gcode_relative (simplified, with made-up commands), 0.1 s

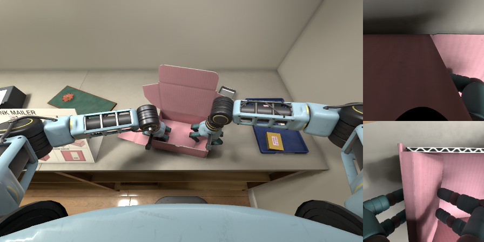R 388 -98 26, 3 13 -99, 21 97 13, 38, tips 19 -28 114, 19 27 114, -19 26 114, -19 -27 114. L 431 106 -2, 24 0 -97, 22 97 6, 0, tips 19 8 106, 19 -5 105, -19 -5 106, -19 7 107. Base. Head 0 58. Camera 119 -3 606, 53 0 -85, 0 -100 0

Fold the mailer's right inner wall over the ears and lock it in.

T1 G91 G1 X-0.2 Y-2.5 Z-2.7 A-1.7 B0.3 C0.0 S29.4
T1 M100 (index) 0.0 -1.5 -0.8
T1 M100 (middle) 0.0 -1.0 -0.8
T1 M100 (ring) 0.0 0.9 -0.9
